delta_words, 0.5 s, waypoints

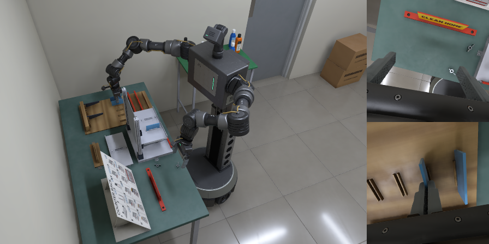R -465 1525 1700, 0 100 -1, -38 0 93, 3. L 12 1320 1003, -25 95 -19, -41 7 91, 110. Base. Camera 2428, 2 72 70, 100 -3 0

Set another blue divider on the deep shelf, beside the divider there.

R right 112 up 111 near 87 tipaway 1 tipleft 1 close 3 L right 0 B500500500
